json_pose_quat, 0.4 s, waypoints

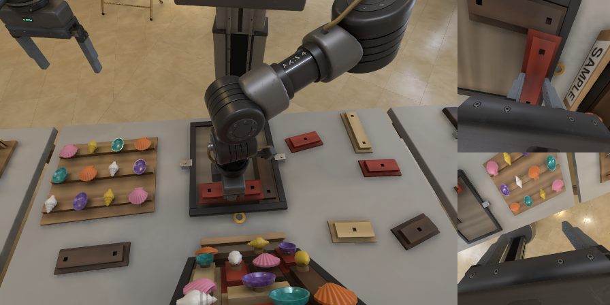R 404 -350 1072, 0 0 -100, 0 -100 0, 110. L 560 20 842, 0 0 -100, 99 17 0, 35. Camera 807 32 1393, -54 -4 -84, -9 100 1
{"right": {"position": [0.404, -0.350, 1.072], "rotation": [0.000, 1.000, 0.000, 0.000], "gripper": 0.110}, "left": {"position": [0.560, 0.020, 0.842], "rotation": [0.001, -0.644, -0.765, 0.002], "gripper": 0.035}}

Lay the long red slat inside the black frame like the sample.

{"right": {"position": [0.405, -0.348, 1.072], "rotation": [0.000, 1.000, 0.000, -0.001]}, "left": {"position": [0.561, 0.010, 0.827], "rotation": [-0.001, -0.644, -0.765, 0.001], "gripper": 0.031}}
